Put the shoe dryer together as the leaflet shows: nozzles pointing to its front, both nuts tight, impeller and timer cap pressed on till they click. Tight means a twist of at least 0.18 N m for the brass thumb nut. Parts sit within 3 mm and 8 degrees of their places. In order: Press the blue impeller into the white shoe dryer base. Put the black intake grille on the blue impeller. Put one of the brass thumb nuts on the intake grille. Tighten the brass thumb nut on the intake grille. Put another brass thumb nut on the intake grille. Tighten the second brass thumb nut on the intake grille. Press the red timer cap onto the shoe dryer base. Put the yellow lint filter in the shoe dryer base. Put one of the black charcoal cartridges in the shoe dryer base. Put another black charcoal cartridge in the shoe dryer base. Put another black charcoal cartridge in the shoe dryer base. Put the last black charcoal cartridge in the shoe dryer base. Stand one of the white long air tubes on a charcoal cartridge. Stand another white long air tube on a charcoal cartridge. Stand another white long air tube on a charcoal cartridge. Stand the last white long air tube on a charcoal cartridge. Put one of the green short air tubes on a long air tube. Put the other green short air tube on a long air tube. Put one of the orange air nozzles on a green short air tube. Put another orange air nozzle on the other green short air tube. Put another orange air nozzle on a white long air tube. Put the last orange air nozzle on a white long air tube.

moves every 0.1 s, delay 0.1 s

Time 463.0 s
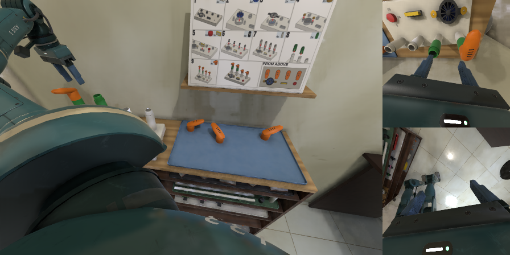C541 R608571202500600500566500425110e595538131 L389557383505599512411499546062e398524305 E549541

L551519484494527503500
L551521482494527504500
L549522483495527504500
L550523483495527505500
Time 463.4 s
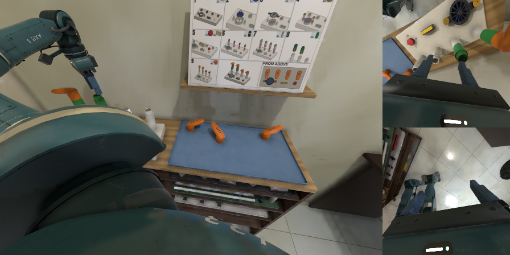C541 R608570202500600500566500425110e595538131 L407564377502600503432499573062e397523302 E549541

L549523483495526505500
L549522483496527506500e502504508
L548521484497527507500e504505513
L549521484497527507500e506504517
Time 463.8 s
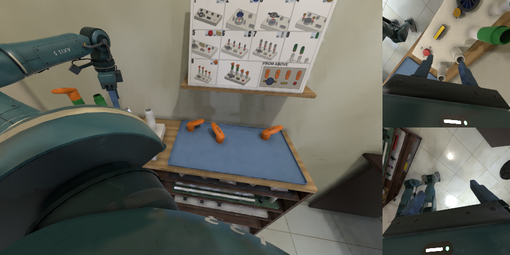C541 R608571202500600500566500425110e595538131 L428573370493600499465499594062e397524303 E549541

L549521485498527507500e509503521
L549520486499527507500e512505525
L548519486500526508500e516507530
L550520487500526508500e518512534
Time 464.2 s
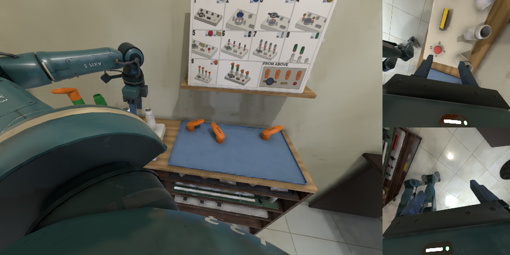C541 R608571202500600500566500425110e595538131 L451583362480598502508499600062e402526315 E549541

L550520489501526507500e523516537
L550520490502527507500e529521539
L551520492503527507500
L551519495504526507500
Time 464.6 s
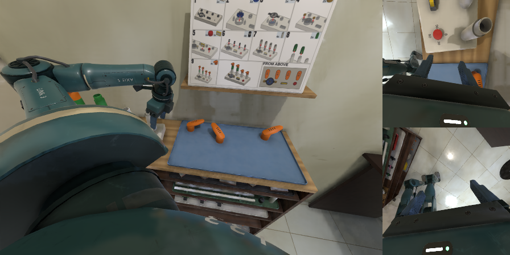C541 R608570202500600500566500425110e595538131 L472591358473595515545500589062e414535331 E549541

L553519497504526506500
L554518499505526506500e548530532
L555517502505526505500e550527526
L555516504506526504500e549527519
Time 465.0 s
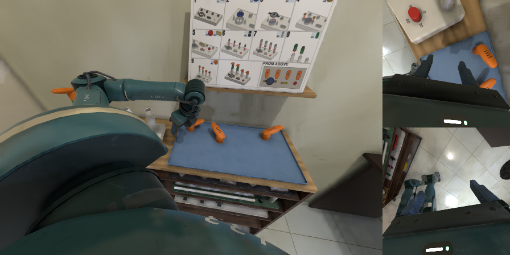C541 R608570202500600500566500425110e595538131 L495598358473591532576499566062e434547345 E549541

L555518504506526504500e547526514
L556517504507527503500e545521510
L557515505507526503500
L557514506507526502500
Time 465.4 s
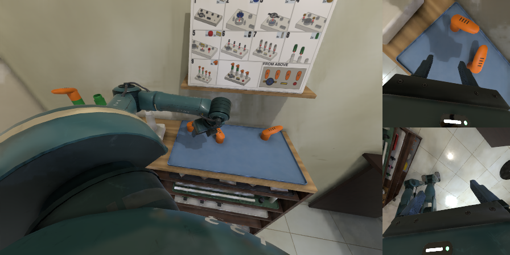C541 R608571202500600500566500425110e595538131 L515605359482587547593499537062e449556349 E549541

L558515507507527501500
L557514508506526500500
L559513509506527500500
L558510511506526499500
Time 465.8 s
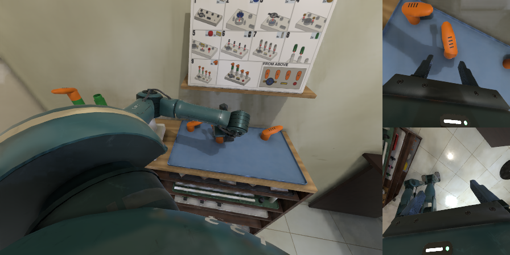C541 R608571202500600500566500425110e595538131 L543611362503581559600500495062e468562350 E549541

L559508512506526498500e524500499
L560506513506527497500
L560504513505527497500
L557501514504526497500
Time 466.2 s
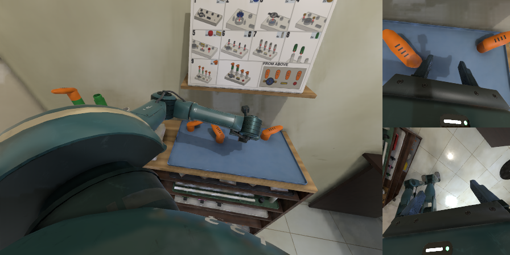C541 R608571202500600500566500425110e595538131 L564613366525576561593499463062e477562349 E549541

L558498515504526497500
L556497515503524497500
L553497515502523497500
L541498514502518497500
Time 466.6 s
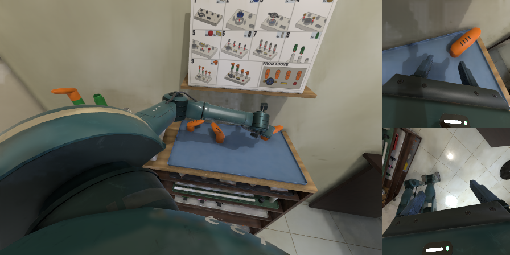C541 R608571202500600500566500425110e595538131 L589613372547571552574500433062e487562347 E549541

L527500511501511497500e515496496
L513502507500505498500
hold
hold
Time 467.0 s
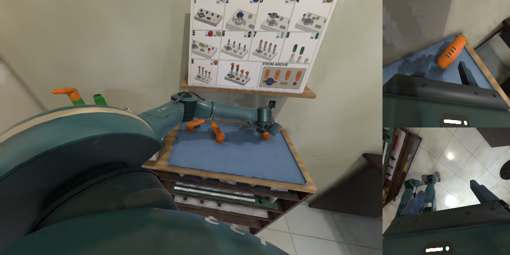C541 R608571202500600500566500425110e595538131 L599613375556569545563499423062e494561345 E549541

hold
hold
hold
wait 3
L502511502500501500500
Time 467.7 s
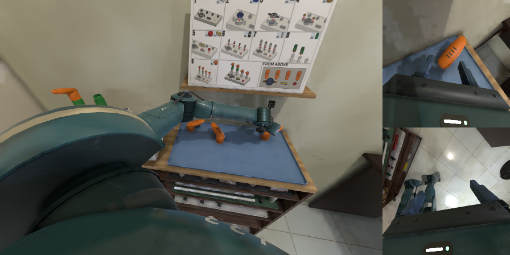C541 R608571202500600500566500425110e595538131 L599613375556569545563499423062e494561345 E549541

L505520503499502501500
L507524504
L507520504500501500500
L506517504
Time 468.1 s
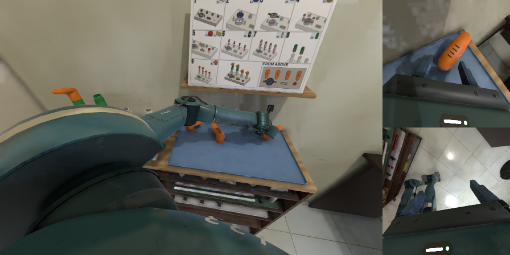C541 R608571202500600500566500425110e595538131 L601622377557570543562499421062e497565343 E549541

L504514504
L504512502
L503510502
L502505501
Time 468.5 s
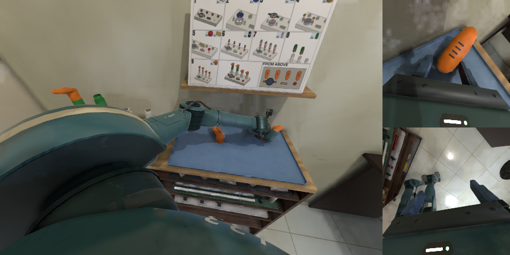C541 R608571202500600500566500425110e595538131 L603627378557570544562499421062e501567340 E549541

hold
hold
L500500500500500500471
hold
hold
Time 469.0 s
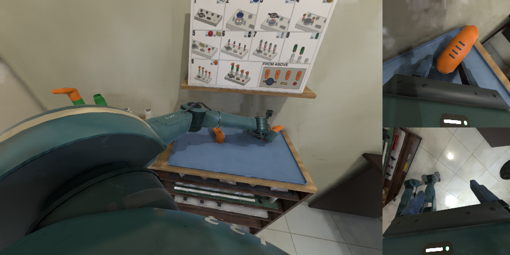C541 R608571202500600500566500425110e595538131 L603627378557570544562499421053e501567340 E549541

hold
hold
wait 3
L499493499
L497487497500499500500
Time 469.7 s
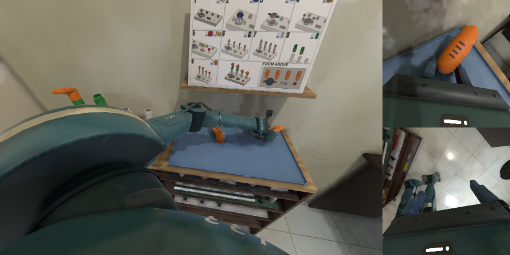C541 R608571202500600500566500425110e595538131 L603627378557570543562499421041e500567340 E549541

L493483490501498499500
L488484481501497499500
L482485471501496498500
L477486465501495498500e477499509
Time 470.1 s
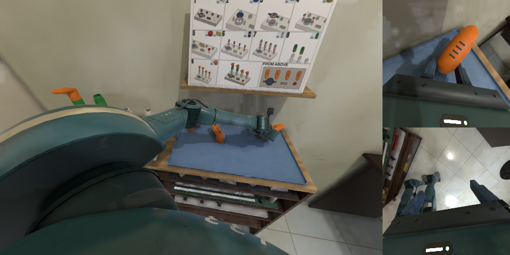C541 R608571202500600500566500425110e595538131 L600621374557569546564499423041e496566343 E549541

L474486461502495498500
L473486460502496499500
L471488459500499500500
L470490460499502501500
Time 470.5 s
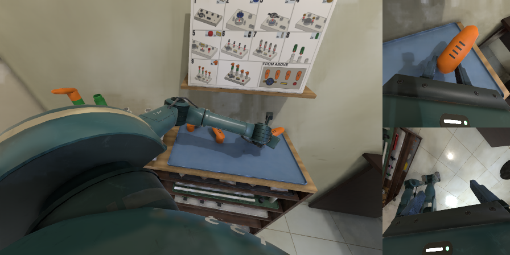C541 R608571202500600500566500425110e595538131 L590615358555566551568499427041e486566346 E549541

L470492462498505502500e480495506
L472493466498506503500
L478494473498505503500
L485497481498504503500
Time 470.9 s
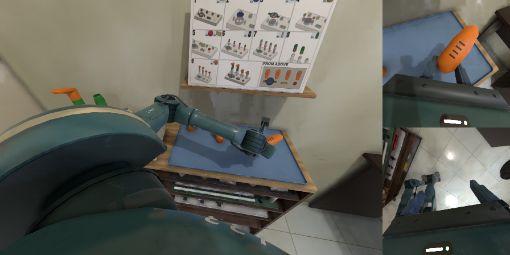C541 R608571202500600500566500425110e595538131 L576610341557568546564499423041e476564349 E549541

L493499490
L497500497
hold
hold
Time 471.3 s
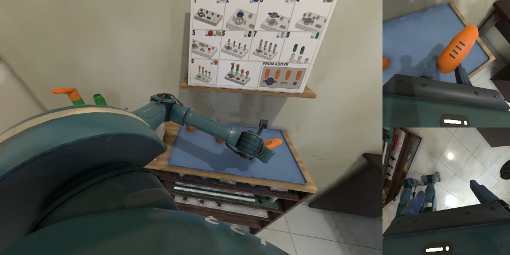C541 R608571202500600500566500425110e595538131 L573610338557570543562499421041e475564349 E549541

hold
B498503500
B495509500
B492516500
B489522500
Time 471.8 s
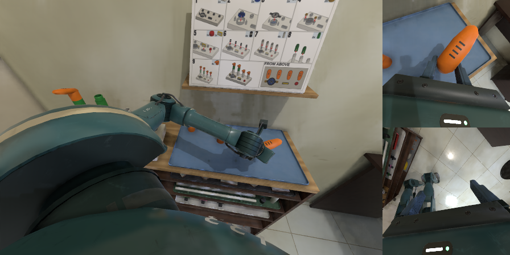C541 R608571202500600500566500425110e595538131 L573610338556570543562499421041e476564349 E549541

B487527500
B485530500
B483533500
B482536500
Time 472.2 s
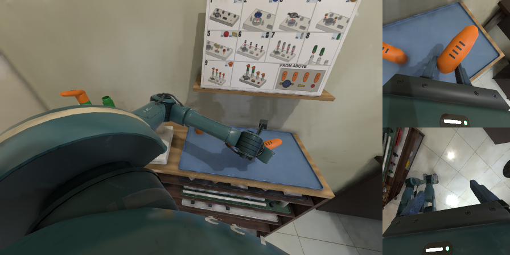C541 R608571202500600500566500425110e597538131 L573610338557570543562499421041e477564348 E549541

B481537500
B482535500
B483533500
B485530499
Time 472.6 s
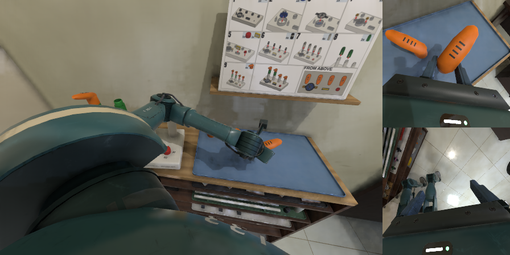C541 R608570202500600500566500425110e595538131 L573610338557570543562499421041e475564349 E549541

B487525499
B490520500
B493514500
L501500500 B497507500
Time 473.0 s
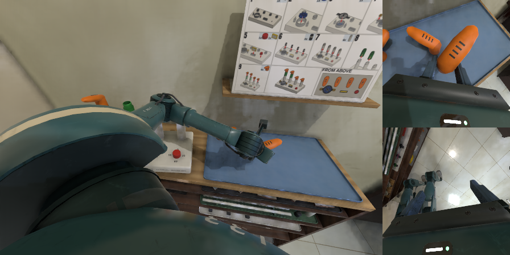C541 R608570202500600500566500425110e596538131 L573610338557570543562499421041e476564348 E549541

B499502500
B500501500
B499502500
B498503500
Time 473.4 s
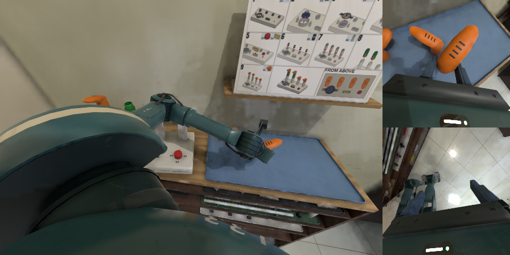C541 R608571202500600500566500425110e595538131 L573610338557570543562499421041e475564349 E549541

B498504500
B498505500
B497506500
B497506500
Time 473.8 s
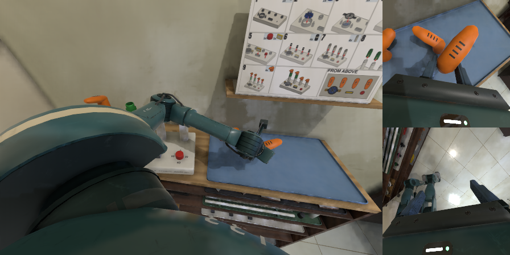C541 R608571202500600500566500425110e595538131 L573610338557570543562499421041e476564349 E549541

B496507500
B496508500
B496508500
B496508500
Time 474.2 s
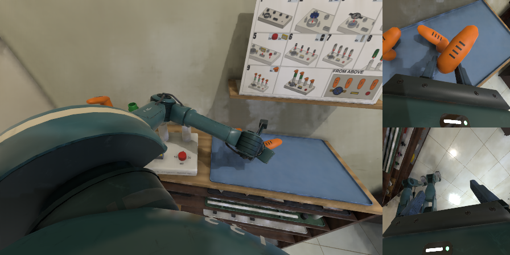C541 R608570202500600500566500425110e595538131 L573610338557570543562499421041e476564349 E549541

B495509500
B495510500
B495510500
B495510500
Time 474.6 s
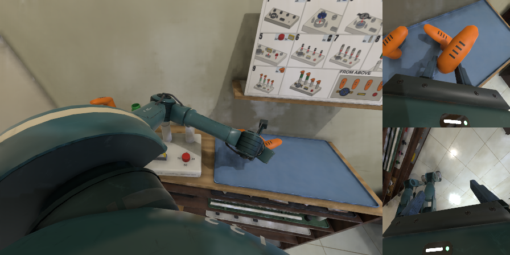C541 R608570202500600500566500425110e595538131 L573610338557570543562499421041e475564349 E549541

B495510500
B495510500
B495510500
B495509500
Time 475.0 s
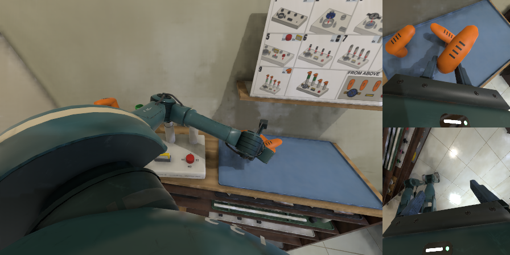C541 R608571202500600500566500425110e595538131 L573610338557570543562499421041e476564349 E549541

B496509500
B496508500
B496508500
B496508500
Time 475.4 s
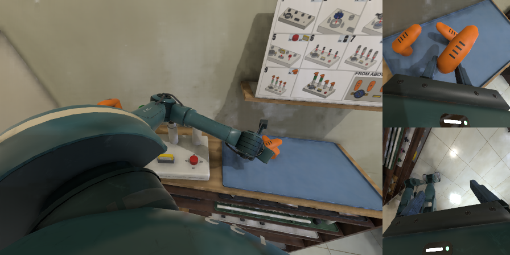C541 R608571202500600500566500425110e595538131 L573610338557570543562499421041e475564349 E549541

B496507500
B497506500
B497505500
B498505500
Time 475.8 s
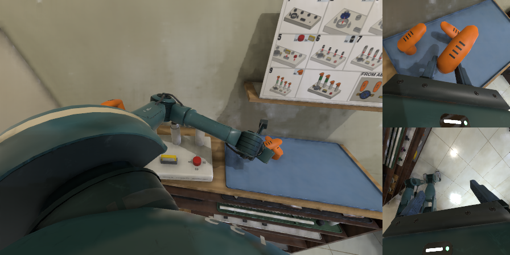C541 R608571202500600500566500425110e595538131 L573610338557570543562499421041e475564349 E549541

B498504500
B499503500
B499502500
hold
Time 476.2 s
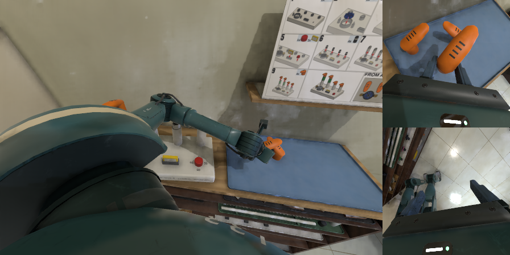C541 R608570202500600500566500425110e595538131 L573610338557570543562499421041e476564349 E549541

hold
hold
B499501500
B499502500
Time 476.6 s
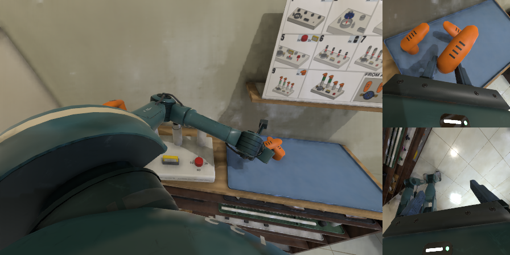C541 R608571202500600500566500425110e595538131 L573610338557570543562499421041e475564349 E549541

B499503500
B499503500
B498503500
B498503500
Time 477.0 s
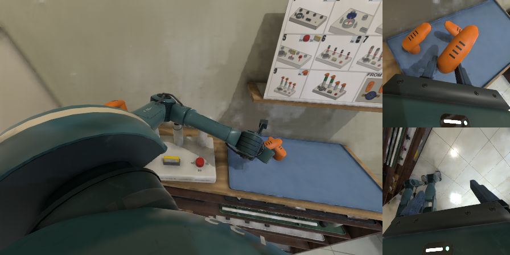C541 R608571202500600500566500425110e595538131 L573610338557570543562499421041e475564349 E549541

B498504500
B498505500
B498505500
B497505500
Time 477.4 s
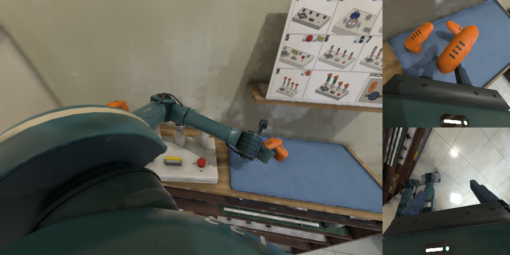C541 R608571202500600500566500425110e595538131 L573610338557570543562499421041e476564349 E549541

B497505500
B498505500
B498504500
B498504500
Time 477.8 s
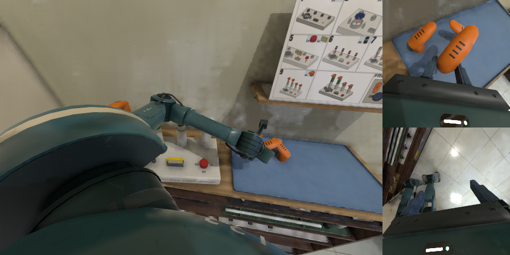C541 R608571202500600500566500425110e595538131 L573610338557570543562499421041e475564349 E549541

B497505500
B498505500
B498504500
B498503500
